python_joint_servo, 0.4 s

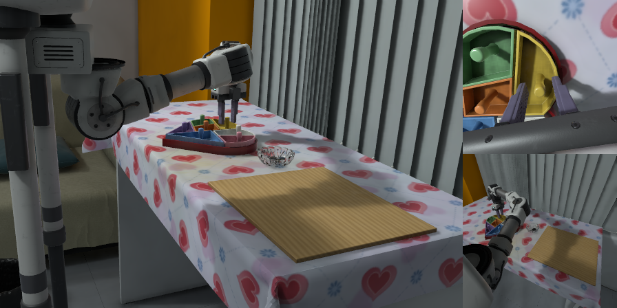R joints -16 104 -99 69 -73 87 150, 643 486 51, 0 0 -100, 92 40 0, 38. Torso joints 618. Base. Camera 284 -1081 456, 22 92 -31, 97 -22 4
arm.servo_j([-0.284, 1.821, -1.728, 1.196, -1.281, 1.516, 2.615])
arm.gripper.move(0.038)
torso.move(0.618)
base.move(0.000, 0.000, 0.000)

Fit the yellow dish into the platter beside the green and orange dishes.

arm.servo_j([-0.282, 1.834, -1.719, 1.194, -1.271, 1.529, 2.613])
